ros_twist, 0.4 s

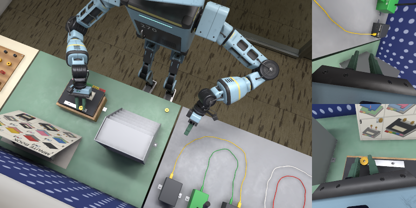R 599 -238 106, 68 21 -70, 29 -96 0, 24. L 495 347 165, 73 -8 -68, 68 -8 73, 30. Base. Camera 793 277 1324, -30 -11 -95, -41 91 2

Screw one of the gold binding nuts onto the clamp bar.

right_twist: {linear: {x: 0.001, y: -0.001, z: -0.005}, angular: {x: 0.00, y: 0.00, z: 0.00}}
right_gripper: {position: 0.000}
left_twist: {linear: {x: 0.000, y: 0.000, z: 0.000}, angular: {x: 0.00, y: 0.00, z: 0.00}}
left_gripper: {position: 0.030}
cmd_vel: {linear: {x: 0.000, y: 0.000}, angular: {z: 0.000}}
